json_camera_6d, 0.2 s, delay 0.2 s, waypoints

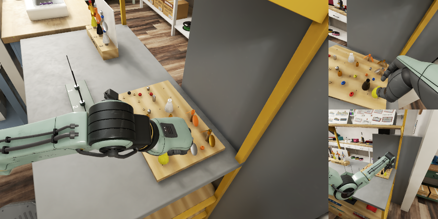R 3 96 564, -10 50 86, 94 -23 24, 11, tips 20 35 149, 21 78 150, 8 52 90, -13 48 80. Base. Camera 570, 6 -70 -72
{"arm": {"position": [0.003, 0.096, 0.564], "rotation": [-0.318, -0.838, 0.445, 0.943, -0.228, 0.243], "gripper": 0.011, "thumb": [0.020, 0.035, 0.149], "index": [0.021, 0.078, 0.150], "middle": [0.008, 0.052, 0.090], "ring": [-0.013, 0.048, 0.080]}, "base": [0.000, 0.000, 0.000]}

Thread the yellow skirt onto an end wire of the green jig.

{"arm": {"position": [0.003, 0.098, 0.566], "rotation": [-0.318, -0.838, 0.443, 0.942, -0.228, 0.245], "gripper": 0.012, "thumb": [0.020, 0.034, 0.149], "index": [0.021, 0.078, 0.150], "middle": [0.008, 0.052, 0.090], "ring": [-0.013, 0.048, 0.080]}, "base": [0.000, 0.000, -0.001]}
